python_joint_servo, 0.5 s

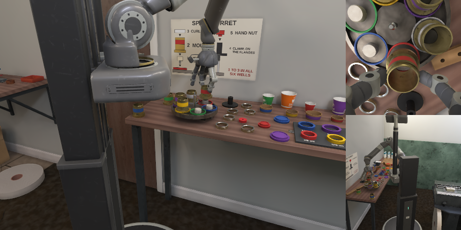R joints -13 53 52 107 -71 58 -28, 380 420 135, 0 0 -100, -27 96 0, 43, tips 0 -35 175, 30 96 176, 0 32 178, -30 106 172. Torso joints 890. Base. Camera 115 -693 458, 8 92 -39, 100 -9 -1
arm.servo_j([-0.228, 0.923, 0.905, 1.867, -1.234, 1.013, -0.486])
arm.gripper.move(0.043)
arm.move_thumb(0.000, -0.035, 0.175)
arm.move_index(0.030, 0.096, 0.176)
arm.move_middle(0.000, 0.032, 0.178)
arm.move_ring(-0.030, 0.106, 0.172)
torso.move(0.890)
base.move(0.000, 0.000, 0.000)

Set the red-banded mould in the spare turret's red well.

arm.servo_j([-0.235, 0.925, 0.898, 1.870, -1.240, 1.003, -0.472])
arm.gripper.move(0.029)
arm.move_thumb(0.000, -0.007, 0.165)
arm.move_index(0.030, 0.095, 0.176)
arm.move_middle(0.000, -0.011, 0.159)
arm.move_ring(-0.030, 0.108, 0.170)
